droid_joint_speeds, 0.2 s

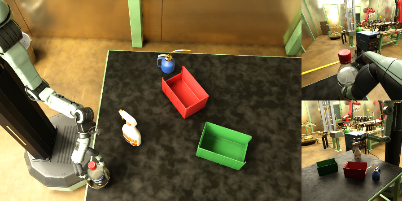R joints 32 -5 116 -42 -80 107, 411 -374 146, 50 -40 -77, -64 -77 -1, 65, tips 23 14 149, 28 100 150, 5 96 149, -16 92 145. Torso joints 720. Camera 712 -777 1552, -4 49 -87, 100 6 -1

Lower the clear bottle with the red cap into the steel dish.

[0.00, -0.01, 0.02, 0.00, 0.00, 0.00, 0.45, 0.000, -0.008, 0.001, 0.000, 0.000, 0.000, 0.000, 0.000, 0.000, 0.000, 0.005, 0.000, 0.001]
